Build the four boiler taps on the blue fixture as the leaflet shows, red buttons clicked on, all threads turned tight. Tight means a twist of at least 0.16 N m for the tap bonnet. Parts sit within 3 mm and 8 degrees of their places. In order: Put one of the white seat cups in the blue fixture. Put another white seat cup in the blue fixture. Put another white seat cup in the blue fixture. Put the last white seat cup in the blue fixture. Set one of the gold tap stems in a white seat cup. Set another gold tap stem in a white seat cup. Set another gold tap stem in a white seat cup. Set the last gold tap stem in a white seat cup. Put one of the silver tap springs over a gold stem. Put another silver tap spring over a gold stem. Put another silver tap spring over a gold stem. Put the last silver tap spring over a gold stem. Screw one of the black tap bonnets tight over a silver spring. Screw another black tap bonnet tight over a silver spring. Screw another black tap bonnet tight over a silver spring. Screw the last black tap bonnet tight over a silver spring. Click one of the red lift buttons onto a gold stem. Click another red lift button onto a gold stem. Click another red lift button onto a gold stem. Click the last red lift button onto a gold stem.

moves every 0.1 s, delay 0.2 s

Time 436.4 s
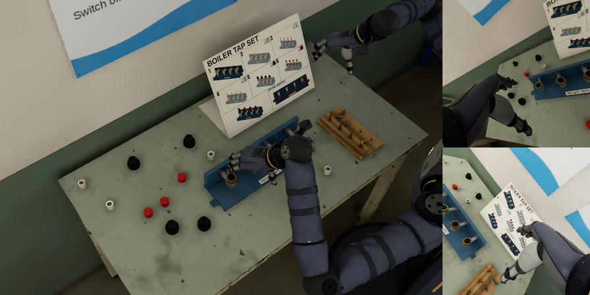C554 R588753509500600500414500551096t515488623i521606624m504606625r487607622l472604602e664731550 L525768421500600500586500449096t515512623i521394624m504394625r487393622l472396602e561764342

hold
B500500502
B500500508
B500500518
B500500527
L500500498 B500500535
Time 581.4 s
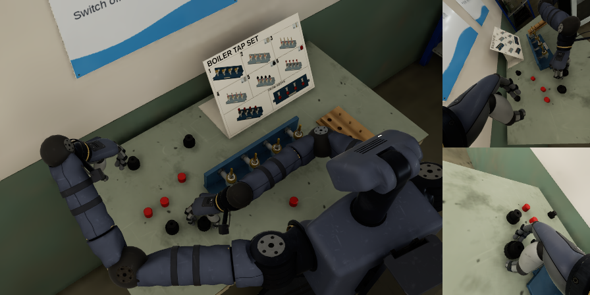C554 R489830413500600500404500526052t515514625i524580625m506580625r490540566l479539560e578781456 L430761418500600500438500422035t515478624i524428625m506428626r490460566l479461559e449759350

Rt500504500i500495500m500495500
Rt500504500i500495500m500495500
Rt500499500i500499500m500495500
Rt500505499i500498499m500498499
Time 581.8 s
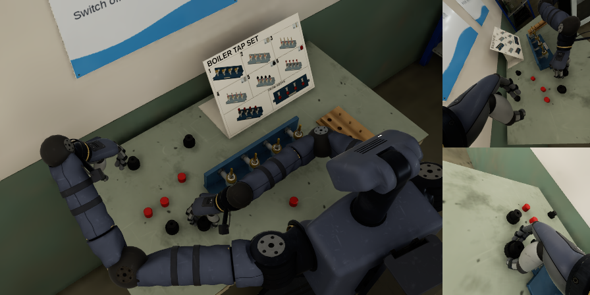C554 R489830413500600500404500526040t515519625i524574625m506573625r490540566l479539560e578781456 L430761418500600500438500422035t515478624i524428625m506428626r490460566l479461559e449759350

Rt501516497i499493499m500495498r500500498l500500498
Rt502526493i499489497m500491496r500500497
R500499500t502526492i499488497m500489496l501500497
R501491501t502526493i498486497m500487496r500500497l501501497
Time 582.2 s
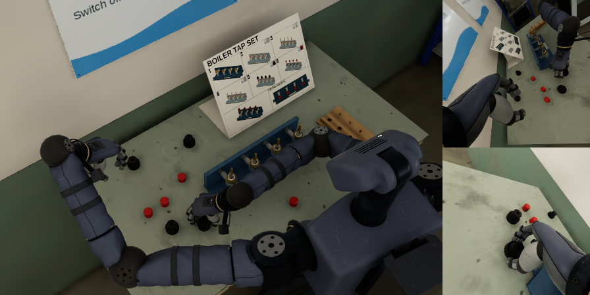C554 R489830414500600500404500526036t515521624i524572625m506572625r490540565l479539559e578781456 L430761418500600500438500422035t515478624i524428625m506428626r490460566l479461559e449759350

R502482501r500500497
R509474505501501500500i498486497l500500498
R517469509500502500500r500500497l500500498
R530466516500504500500
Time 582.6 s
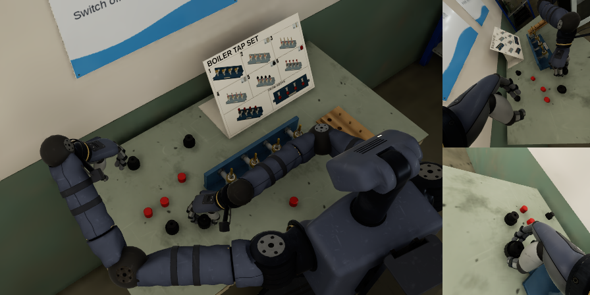C554 R490825414500600500404500526035t515521624i523572625m507571625r490540561l479540556e578779457 L430761418500600500438500422035t515478624i524428625m506428626r490460566l479461559e449759350

R541464522500506500500t503526493m499488496r500501497l500501498e527475529
R547465525500507500500e533471531
R549467525500507499500r500501498l500501498
R549468527500507499500
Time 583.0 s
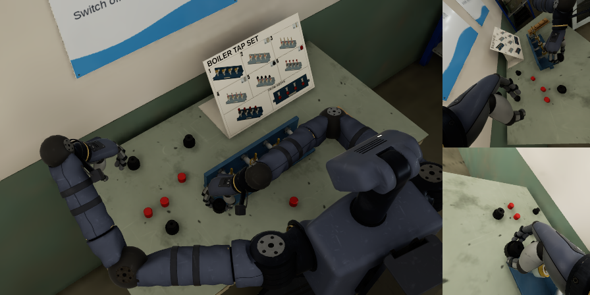C554 R503811421499600500406499533035t515521624i524572625m506571625r490541559l478541553e586771466 L430761418500600500438500422035t515478624i524428625m506428626r490460566l479461559e449759350

R549469529500507499500
R549472533500507499500r500501499l500501499
R548475536500507499500e554490518
R546478540499508499500
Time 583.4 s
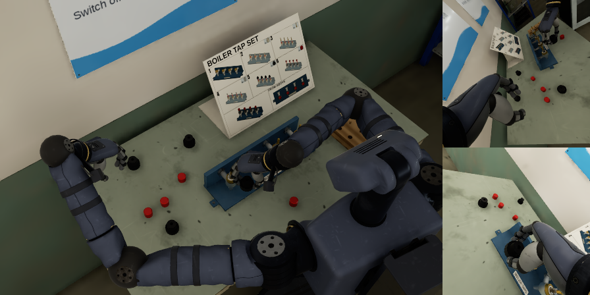C554 R524797433499600501409499542035t515522624i524572625m506571625r490541557l478541552e603761477 L430761418500600500438500422035t515478624i524428625m506428626r490460566l479461559e449759350

R544482544499508499500r499501499
R541486548500508499500
R538490551500508499500e558506500
R536494553500508500500
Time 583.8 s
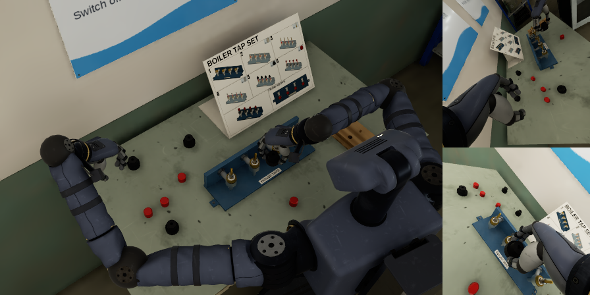C554 R544789450500600500415500552035t515522624i524572625m506571625r490542556l478542551e627758483 L430761418500600500438500422035t515478624i524428625m506428626r490460566l479461559e449759350

R534497554500508500500
R531499551500508499500
R528502546500507499500
R521506534501505500500
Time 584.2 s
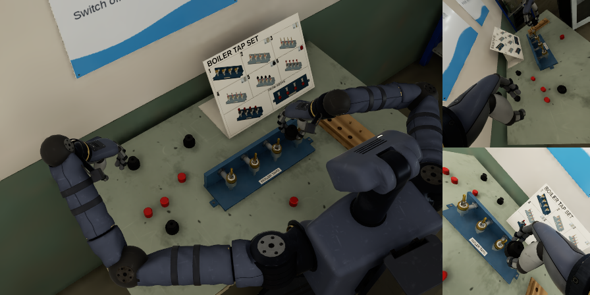C554 R559786473500600500422500562035t515522624i524572625m506571625r490543556l478542551e651759481 L430761418500600500438500422035t515478624i524428625m506428626r490460566l479461559e449759350

R513509523501503500500
R507512512
R503512505500501500500
R501508501
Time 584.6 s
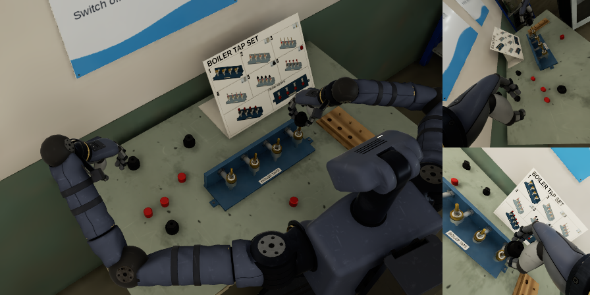C554 R567789486500600500426500567035t515522624i524572625m506571625r490543556l478542551e663761477 L430761418500600500438500422035t515478624i524428625m506428626r490460566l479461559e449759350

hold
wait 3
R500502500498500501500
R501504501496500503500
R501506501
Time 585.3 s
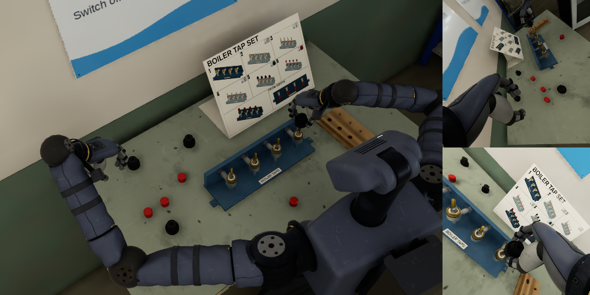C554 R567792486500600500426500567035t515522624i524572625m506571625r490543556l478542551e664762476 L430761418500600500438500422035t515478624i524428625m506428626r490460566l479461559e449759350

R501507501498500501500
R500509500
R500512500
R500515499
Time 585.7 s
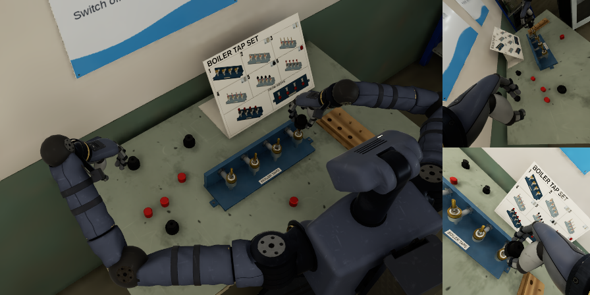C554 R567794487497600496426501567035t515522624i524572625m506571625r490543556l478542551e666764476 L430761418500600500438500422035t515478624i524428625m506428626r490460566l479461559e449759350

R500515500
R500512500
R500510500t501525493r500501500
R500510500
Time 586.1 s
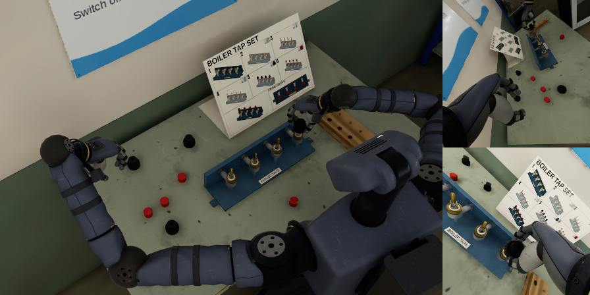C554 R567801486497600495426501567035t515522624i524572625m506571625r490543556l478542551e667767475 L430761418500600500438500422035t515478624i524428625m506428626r490460566l479461559e449759350

R501512500
R501512500
R500510500
hold
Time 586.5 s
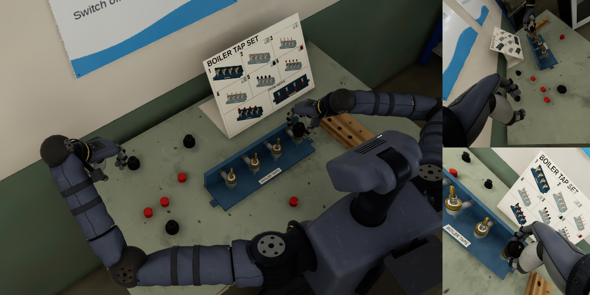C554 R567805487497600495426501567035t514522624i524571625m506571625r490543556l478542551e667769474 L430761418500600500438500422035t515478624i524428625m506428626r490460566l479461559e449759350

R500502500
hold
hold
R501501501500512500500
